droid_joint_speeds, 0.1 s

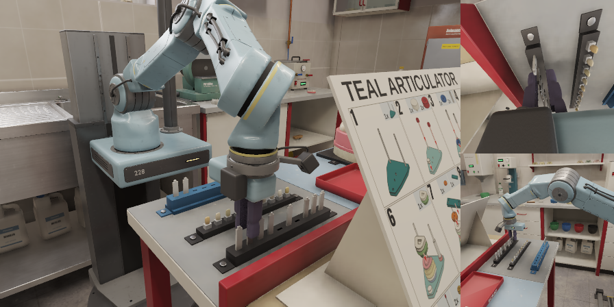R joints -7 60 -33 61 8 79 43, 716 -90 47, -1 0 -100, -100 1 1, 14. Torso joints 531. Base. Camera 997 -347 283, -75 58 -32, 61 79 1

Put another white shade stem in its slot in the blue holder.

[0.00, -0.01, 0.00, 0.02, 0.01, -0.02, 0.00, 0.81, 0.000, 0.000, 0.000, 0.00]
